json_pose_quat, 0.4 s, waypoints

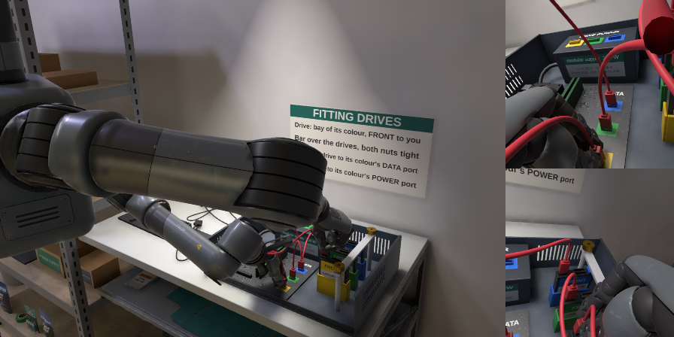R 609 -168 137, 6 30 -95, 95 -31 -3, 0, tips 14 40 122, 24 55 126, 6 46 121, -13 42 57. L 526 -102 37, 31 -20 -93, -56 -83 -1, 0, tips 16 -40 122, 24 -56 126, 6 -43 120, -14 -42 56. Base. Camera 9 -790 636, 51 79 -34, 83 -55 -3
{"right": {"position": [0.609, -0.168, 0.137], "rotation": [0.105, -0.800, -0.579, -0.116], "gripper": 0.000, "thumb": [0.014, 0.040, 0.122], "index": [0.024, 0.055, 0.126], "middle": [0.006, 0.046, 0.121], "ring": [-0.013, 0.042, 0.057]}, "left": {"position": [0.526, -0.102, 0.037], "rotation": [0.049, 0.939, -0.290, 0.178], "gripper": 0.000, "thumb": [0.016, -0.040, 0.122], "index": [0.024, -0.056, 0.126], "middle": [0.006, -0.043, 0.120], "ring": [-0.014, -0.042, 0.056]}, "base": [0.000, 0.000, 0.000]}

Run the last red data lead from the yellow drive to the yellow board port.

{"right": {"position": [0.609, -0.169, 0.132], "rotation": [0.106, -0.800, -0.579, -0.114], "thumb": [0.023, 0.080, 0.098], "index": [0.022, 0.025, 0.111], "middle": [0.006, 0.034, 0.113]}, "left": {"position": [0.527, -0.101, 0.035], "rotation": [0.048, 0.939, -0.289, 0.178], "thumb": [0.023, -0.079, 0.099], "index": [0.021, -0.025, 0.111], "middle": [0.006, -0.031, 0.112], "ring": [-0.013, -0.042, 0.057]}}
